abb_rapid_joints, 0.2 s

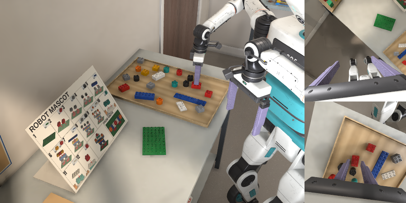R joints 85 117 -106 131 -102 73 -127, 207 -465 54, 0 0 -100, 61 80 0, 44. L joints 109 25 -85 108 110 -97 85, 368 60 277, 0 0 -100, 0 -100 0, 128. Torso joints 353. Base. Camera 977 673 1001, -32 -71 -63, -91 42 0
T_ROB_R: MoveAbsJ [85.5,116.9,-106.4,131.5,-102.3,73.4,-126.7], vmax, fine, tool0;
T_ROB_R: g_MoveTo 43.9;
T_ROB_L: MoveAbsJ [108.9,25.1,-85.0,108.0,110.5,-96.7,84.9], vmax, fine, tool0;
T_ROB_L: g_MoveTo 128.0;
Set_torso [353.4];
Set_base [0.0,0.0,0.0];

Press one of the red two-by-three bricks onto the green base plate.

! wait
